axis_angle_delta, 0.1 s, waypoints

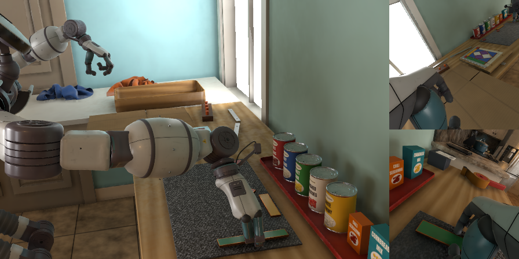R 780 -694 11, 17 -3 -99, -12 -99 1, 11, tips 24 35 134, 26 78 135, 9 55 87. L 480 441 222, -7 -16 -98, -91 41 0, 19, tips 25 -31 133, 25 -86 135, 9 -54 93. Camera 448 -1509 641, 22 91 -35, 97 -26 -6

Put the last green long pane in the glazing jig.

right position: -0.1 1.1 2.5; rotation: -0.24 -0.45 -0.86 0.2; gripper: 0.0; thumb: 0.1 0.8 -0.3; index: 0.1 -0.7 -0.3; middle: 0.0 0.0 -0.3
left position: 0.0 0.0 0.0; rotation: 0.02 -0.42 -0.91 0.9; gripper: 1.9; index: 0.0 0.0 0.0; middle: -0.1 0.0 -0.1
